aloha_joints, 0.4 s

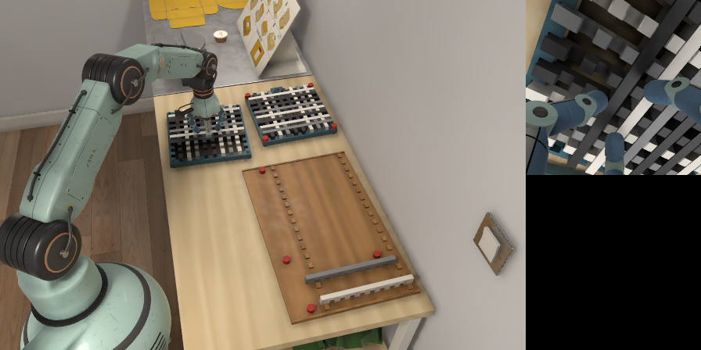R joints 83 56 64 7 60 -38, 63 -643 58, -1 0 -100, 67 -74 -1, 41, tips 0 -14 147, 31 19 145, -30 19 145. Torso joints 291. Base. Camera -702 254 1073, 37 -59 -72, -85 -53 0
[1.445, 0.970, 1.124, 0.125, 1.041, -0.669, 0.29, 0.000, -0.014, 0.147, 0.031, 0.019, 0.145, -0.030, 0.019, 0.145, 0.291, 0.000, 0.000, 0.000]

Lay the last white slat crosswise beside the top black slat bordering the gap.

[1.555, 0.862, 1.291, 0.129, 0.995, -0.787, 0.27, 0.000, -0.013, 0.147, 0.030, 0.017, 0.147, -0.030, 0.018, 0.146, 0.291, 0.000, 0.000, 0.000]
